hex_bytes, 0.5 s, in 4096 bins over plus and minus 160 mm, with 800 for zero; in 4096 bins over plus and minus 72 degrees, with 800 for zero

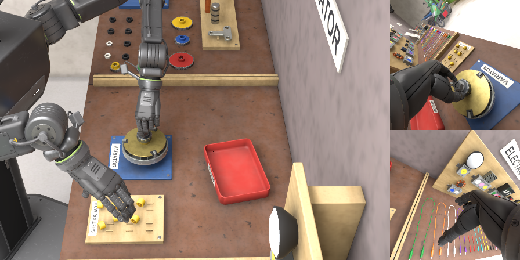R -156 893 713, 0 100 0, 92 0 -39, 81, tips 13 -10 103, 18 89 104, 3 90 105, -11 90 102, -24 88 86. L -124 1120 1148, 1 100 3, 12 -3 99, 17, tips 12 -19 105, 13 -60 106, 6 -37 63, -8 -34 55, -18 -33 50. Base. Camera 1235, 1 70 71, 100 -1 0

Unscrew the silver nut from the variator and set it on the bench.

7FE8048028008008000008008008008008008008008008008008008008008008007FF7F87FF806807DD5CBF800800800800800800800800800800800800800800800800800800
